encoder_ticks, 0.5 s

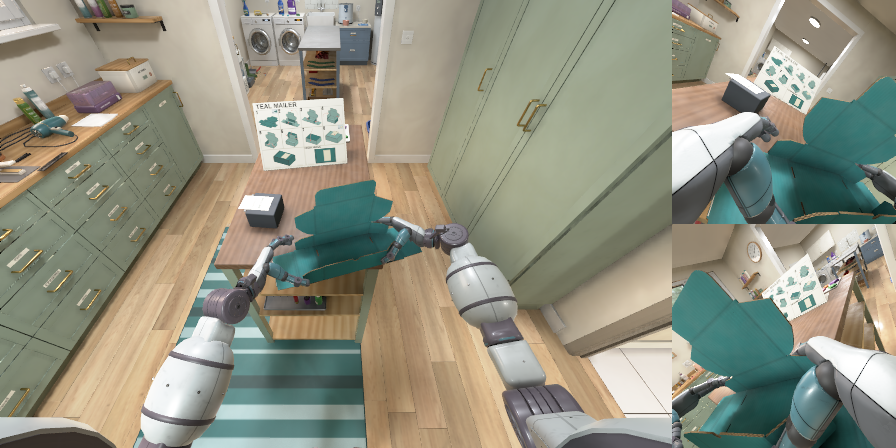R joints 21 23 -9 84 92 -65 0, 636 -131 892, -27 88 -39, 96 29 -1, 119, tips 16 -21 146, 30 138 147, 6 142 146. L joints -6 17 -5 116 43 -35 46, 555 120 899, 34 -84 -43, -93 -38 0, 119, tips 22 29 142, 30 -148 142, 6 -149 143. Torso joints 567. Base. Head 0 47. Camera 109 0 1546, 68 0 -73, 0 -100 0
2288,2315,1945,3002,3094,1308,2053,119,16,-21,146,30,138,147,6,142,146,1981,2245,1993,3373,2534,1654,2570,119,22,29,142,30,-148,142,6,-149,143,567,0,0,2048,2048,2583

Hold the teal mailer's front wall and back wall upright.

2287,2315,1946,3002,3095,1308,2052,119,15,-20,145,29,139,146,6,144,145,2015,2310,1949,3338,2632,1674,2524,119,21,27,145,30,-142,146,6,-143,147,566,0,0,2048,2048,2583
